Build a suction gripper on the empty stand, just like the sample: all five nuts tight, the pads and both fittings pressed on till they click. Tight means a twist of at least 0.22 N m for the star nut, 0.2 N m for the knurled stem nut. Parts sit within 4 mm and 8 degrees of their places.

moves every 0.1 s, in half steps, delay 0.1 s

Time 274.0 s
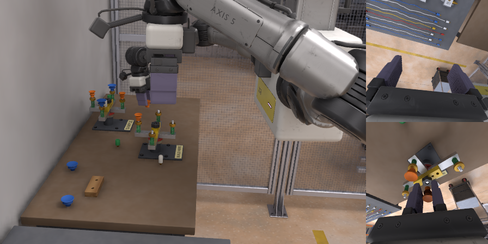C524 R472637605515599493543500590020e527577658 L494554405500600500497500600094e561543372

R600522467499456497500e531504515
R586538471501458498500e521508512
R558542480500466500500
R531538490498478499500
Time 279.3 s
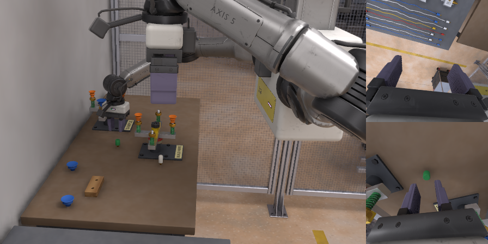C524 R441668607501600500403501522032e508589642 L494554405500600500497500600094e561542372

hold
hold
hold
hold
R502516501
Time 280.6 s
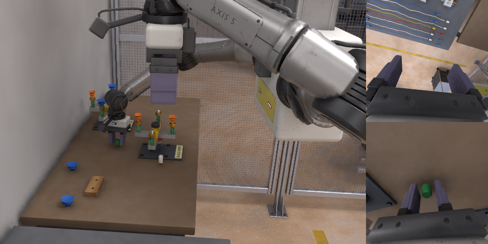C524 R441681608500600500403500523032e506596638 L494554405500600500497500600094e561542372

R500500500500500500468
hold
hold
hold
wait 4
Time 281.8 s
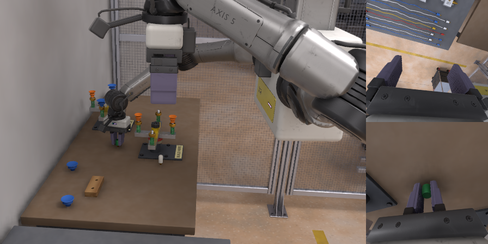C524 R441682607500600500403500523017e506596638 L494554405500600500497500600094e561542372

R500450500
R501420503
R504402501500498500500
R512392502
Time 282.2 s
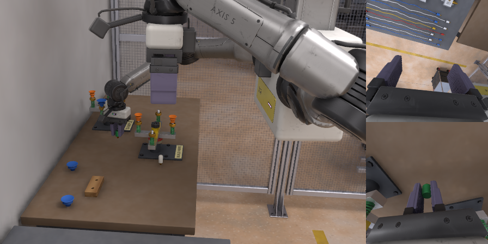C524 R442669608500600500403500523017e508591641 L494554405500600500497500600094e561542372

R521392501500496500500
R536396500500494500500
R553406499499494497500
R576426501499492497500e553464542
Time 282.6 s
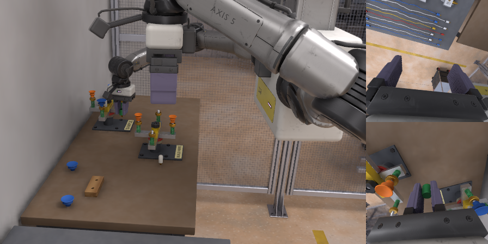C524 R448646608499600500402499519017e514581649 L494554405500600500497500600094e561542372

R592450502501490498500e566472546
R603486502501488498500e570488543
R603520502499488497500
R590550502498490499500
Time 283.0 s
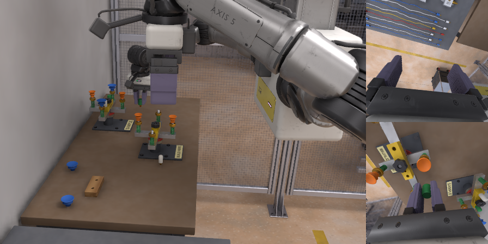C524 R467638608499600500401499512017e527575658 L494554405500600500497500600094e561542372

R570568501500492500500
R540562499501494498500
R519546500
R506524500500498500500
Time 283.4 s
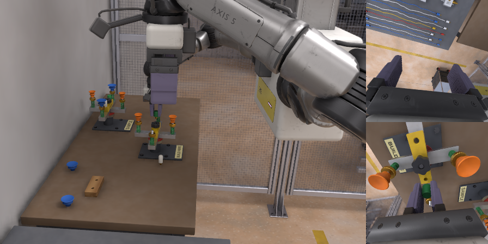C524 R480651608500600500400500506017e536579662 L495554405500600500497500600094e561542372

R502508501
hold
hold
hold
R500508500
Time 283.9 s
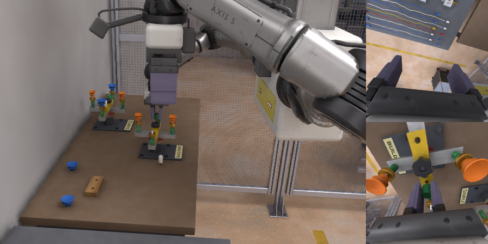C524 R481653608500600500400500506017e536580662 L494554405500600500497500600094e561542372

R498518499
R498520499
R500518500
R500518500
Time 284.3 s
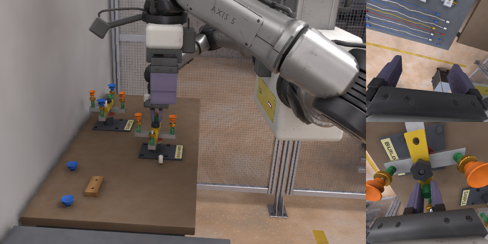C524 R480656608500600500400500506017e535581662 L494554405500600500497500600094e561542372

R500518500
R500520500
R500526500
R500528500
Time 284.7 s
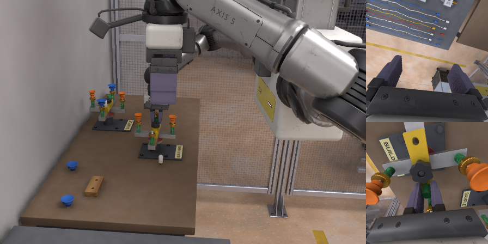C524 R480657608500600500400500506017e535581661 L494554405500600500497500600094e561542372

R500524500
R500516500
R500508500
R500502500
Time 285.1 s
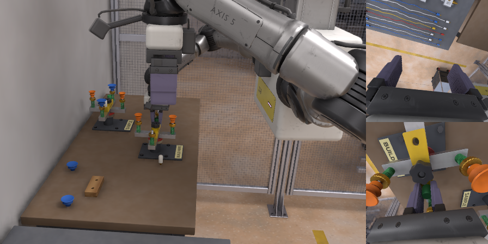C524 R480657608500600500400500506017e535582661 L494555405500600500497500600094e561542372

R500498500
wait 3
R498496499
R498494499
hold
hold
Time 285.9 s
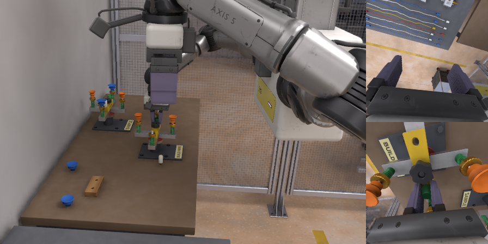C524 R480657608500600500400500506017e535582661 L495554405500600500497500600094e561542372

R500494500500500500510
hold
hold
hold
hold
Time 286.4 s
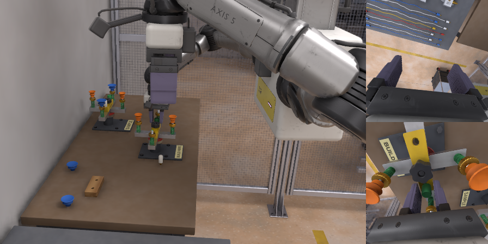C524 R480656608500600500400500506027e535581662 L494554405500600500497500600094e561542372

R500502500
R500488500
R500464500500498500500
R503440492504484501500
R509422480510462501500e497474501
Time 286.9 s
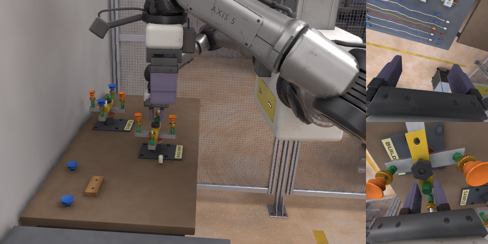C524 R480653608500600500400500505027e536580662 L494554405500600500497500600094e561542372

R515426463515446501500e481472493
R520446448516438501500
R525472435516434503500
R527494427514432507500
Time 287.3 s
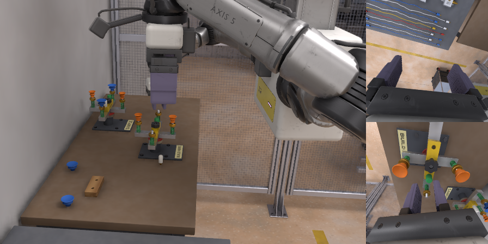C524 R483638601497600509405500470027e533575661 L494554405500600500497500600094e561542372

R528512425514432509500
R528530425513434511500
R525552428511434512500e440524458
R523572434509436511500
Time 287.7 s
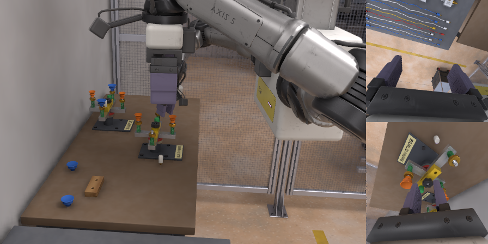C524 R489640585484598515431500427027e522578654 L494554405500600500497500600094e561542372

R518584447507444511500
R514590460505454510500
R508582477501466509500
R503562491500480506500
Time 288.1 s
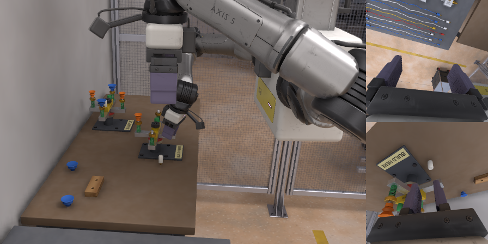C524 R493658574470595511467500406027e512587646 L494554405500600500497500600094e561542372

R501538498499490502500
R500516500500496500500
hold
hold
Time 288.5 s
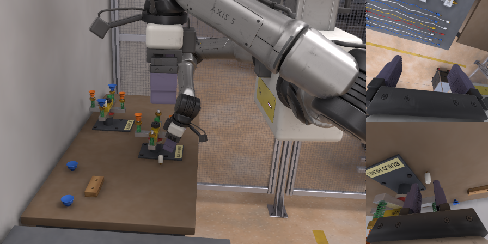C524 R494667572467594508477500403027e512593644 L494554405500600500497500600094e561542372

R490520503
R483542505e495514490
R480556504e492518487
R480558504
